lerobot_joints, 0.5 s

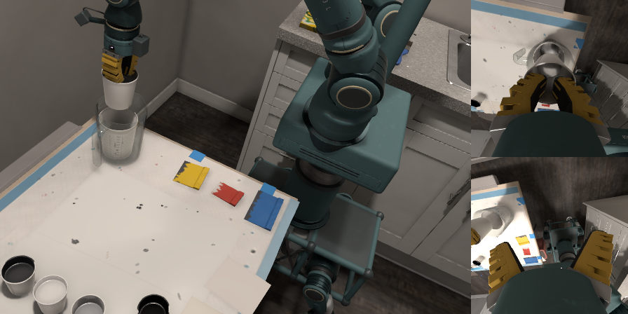R joints -36 43 -4 81 -15 68 40, 540 88 351, 0 0 -100, 0 -100 0, 87. L joints 11 27 -6 101 -22 48 -2, 527 347 238, 0 0 -100, 0 -100 0, 12. Torso joints 104. Camera 90 1025 783, 15 -73 -67, -90 -38 22
{"right_j1.pos": -35.8, "right_j2.pos": 43.0, "right_j3.pos": -4.0, "right_j4.pos": 81.1, "right_j5.pos": -15.2, "right_j6.pos": 67.8, "right_j7.pos": 39.9, "right_grip.pos": 100, "left_j1.pos": 10.9, "left_j2.pos": 27.1, "left_j3.pos": -6.3, "left_j4.pos": 101.5, "left_j5.pos": -22.3, "left_j6.pos": 47.9, "left_j7.pos": -1.9, "left_grip.pos": 14, "t1.pos": 104.2}

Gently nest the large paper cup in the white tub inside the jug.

{"right_j1.pos": -35.8, "right_j2.pos": 43.0, "right_j3.pos": -4.0, "right_j4.pos": 81.1, "right_j5.pos": -15.2, "right_j6.pos": 67.8, "right_j7.pos": 39.9, "right_grip.pos": 100, "left_j1.pos": 12.9, "left_j2.pos": 35.3, "left_j3.pos": -8.0, "left_j4.pos": 103.2, "left_j5.pos": -23.9, "left_j6.pos": 37.4, "left_j7.pos": -0.7, "left_grip.pos": 15, "t1.pos": 104.2}
